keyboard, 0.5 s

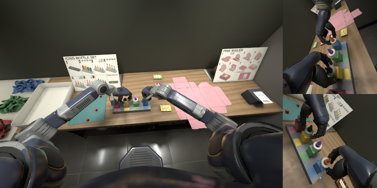R 38 595 376, 1 100 1, -56 0 83, 16, tips 12 32 123, 23 66 125, 6 61 122, -10 43 56, -22 42 51. L -116 594 360, -1 100 0, -85 -1 -52, 40, tips 17 -19 125, 24 -74 125, 6 -74 125, -10 -41 58, -22 -41 52. Base. Camera 710, 0 82 57, 100 0 0

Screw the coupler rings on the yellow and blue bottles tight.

R> d1 r1 e7 x16 thumb -7 -2 1 index 1 2 1 L> thumb -1 -2 0 ring 0 -1 4 little 0 2 5
